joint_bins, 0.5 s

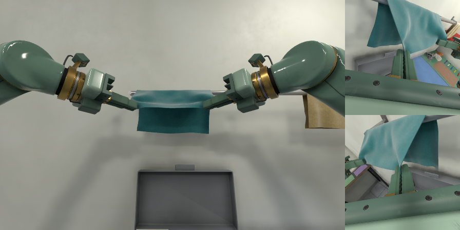R joints 139 31 -52 77 -112 74 0, 705 -99 446, 68 70 -21, 67 -71 -21, 2. L joints 143 36 -61 80 -103 68 3, 696 110 443, 68 -71 -20, -68 -71 21, 2. Torso joints 37. Base. Head 0 -6. Camera 317 0 380, 100 0 10, 0 -100 0

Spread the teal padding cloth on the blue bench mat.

165 121 122 108 134 167 132 0 164 119 124 107 135 171 130 0 128 128 128 128 128 128
